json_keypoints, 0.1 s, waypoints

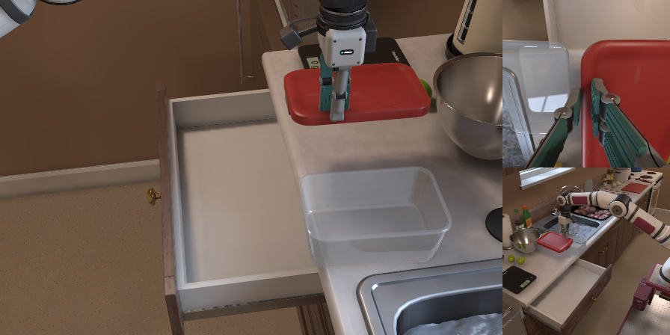R 272 -695 1091, 1 0 -100, 100 -4 1, 11. Camera -488 -486 1667, 74 -7 -67, -13 -99 -4
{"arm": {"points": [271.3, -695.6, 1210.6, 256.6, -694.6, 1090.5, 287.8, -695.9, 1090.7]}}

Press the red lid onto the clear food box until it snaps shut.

{"arm": {"points": [251.7, -693.4, 1210.7, 242.1, -692.1, 1090.6, 262.6, -693.1, 1090.7]}}
